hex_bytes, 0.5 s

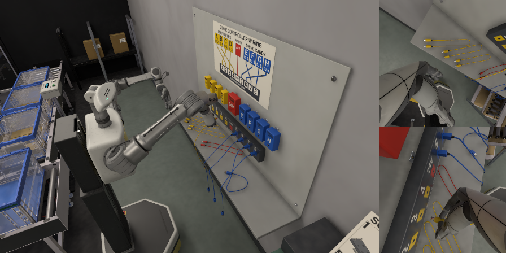R 73 931 1270, 21 64 74, 22 70 -68, 3, tips 17 32 122, 20 53 124, 7 49 68, -11 47 60. L -249 866 1448, 11 38 -92, -24 -89 -40, 104, tips 9 10 133, 25 -112 135, 6 -113 135, -11 -113 131. Base. Camera 1856, -6 60 80, 100 10 0

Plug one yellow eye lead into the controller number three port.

89181585C800800800FFF7E775D84C7D78818748008007F2800800800800800800800800800000800800800800800800800800800800800800800800800
